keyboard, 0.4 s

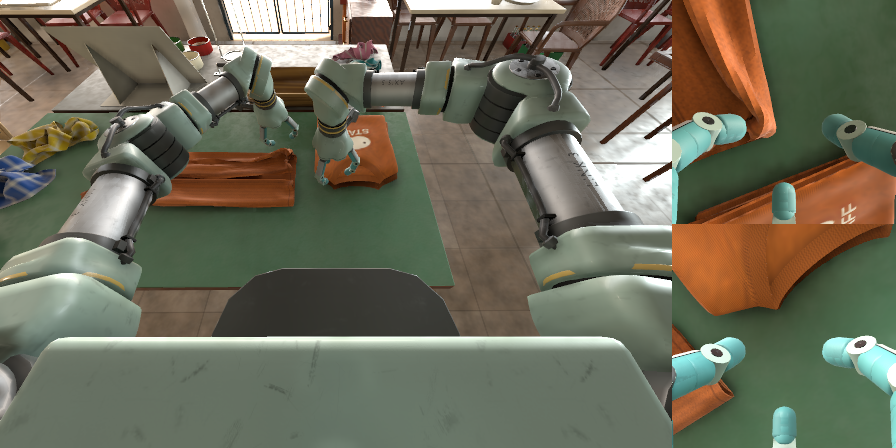R -8 445 449, 0 99 17, 43 15 -89, 60, tips 0 -38 147, 33 19 147, -33 19 147. L -182 465 633, 0 93 37, -36 -35 86, 60, tips 0 38 147, 33 -19 147, -33 -19 147. Base. Head 0 58. Camera 1372, 0 85 53, 100 0 0

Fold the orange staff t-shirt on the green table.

R> a61 f23 s13 k1 q2 l1 x1 L> d11 f10 w4 q4 l2
